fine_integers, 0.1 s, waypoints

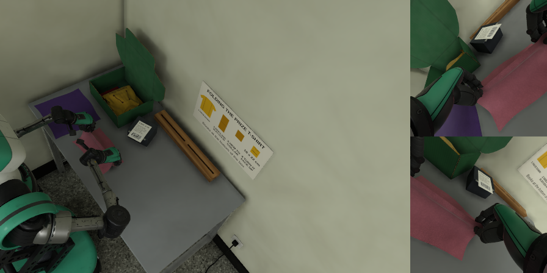R 455 7 58, 5 0 -100, 100 7 5, 0, tips 17 46 121, 23 58 125, 3 53 124, -13 50 122, -28 52 109. L 451 211 71, 4 1 -100, -99 11 -4, 0, tips 16 -48 121, 21 -60 126, 4 -56 124, -13 -53 122, -27 -54 109. Base. Camera 78 -694 1534, 48 30 -82, 74 -64 19
45504,700,5829,21216,22660,624,0,1657,4608,12149,2330,5750,12529,341,5298,12431,-1269,4997,12158,-2786,5189,10913,45124,21139,7058,-20702,23137,-375,0,1637,-4828,12100,2096,-5951,12599,443,-5590,12386,-1250,-5252,12186,-2714,-5398,10940,0,0,0

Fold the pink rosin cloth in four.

48025,871,8367,21229,22639,589,0,1911,6878,10929,2017,4154,11822,423,4613,12081,-1270,5127,12160,-2783,5230,10913,47000,20568,8718,-20641,23271,-234,0,1896,-6985,10920,1975,-3916,11754,455,-5034,12174,-1252,-5329,12187,-2717,-5392,10941,-38,-50,-1
